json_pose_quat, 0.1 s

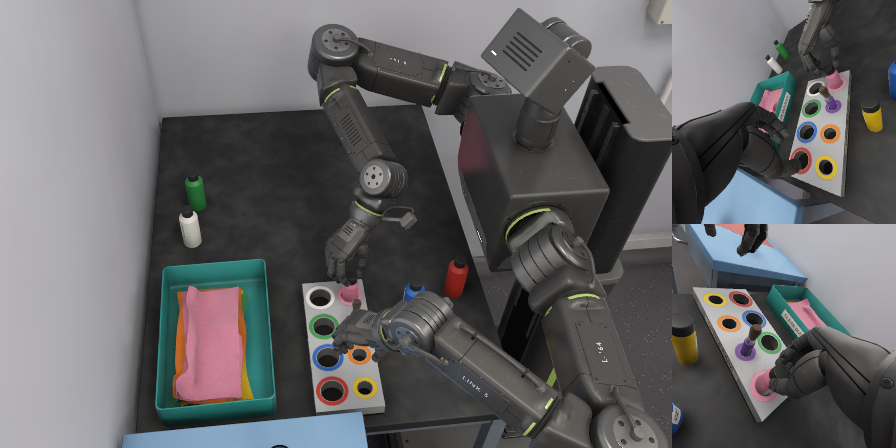R 360 54 92, -8 15 -99, 88 48 0, 17, tips 12 23 105, 18 52 105, 4 52 106, -11 46 102, -23 48 91. L 367 251 152, 0 0 -100, -70 72 0, 32, tips 12 -17 104, 18 -61 105, 3 -62 105, -11 -62 102, -23 -64 92. Base. Camera 510 853 1107, -10 -68 -73, -99 12 3
{"right": {"position": [0.360, 0.054, 0.092], "rotation": [0.074, -0.507, -0.858, -0.043], "gripper": 0.017, "thumb": [0.012, 0.023, 0.105], "index": [0.018, 0.052, 0.105], "middle": [0.004, 0.052, 0.106], "ring": [-0.011, 0.046, 0.102], "little": [-0.023, 0.048, 0.091]}, "left": {"position": [0.367, 0.251, 0.152], "rotation": [0.001, -0.377, 0.926, -0.002], "gripper": 0.032, "thumb": [0.012, -0.017, 0.104], "index": [0.018, -0.061, 0.105], "middle": [0.003, -0.062, 0.105], "ring": [-0.011, -0.062, 0.102], "little": [-0.023, -0.064, 0.092]}, "base": [0.000, 0.000, 0.000]}

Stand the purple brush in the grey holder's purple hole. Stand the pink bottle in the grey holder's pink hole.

{"right": {"position": [0.360, 0.054, 0.085], "gripper": 0.001, "thumb": [0.013, 0.033, 0.102], "index": [0.018, 0.046, 0.103], "middle": [0.003, 0.048, 0.104], "ring": [-0.011, 0.047, 0.102], "little": [-0.023, 0.048, 0.092]}, "left": {"gripper": 0.033, "little": [-0.024, -0.063, 0.092]}, "base": [0.000, 0.000, 0.001]}
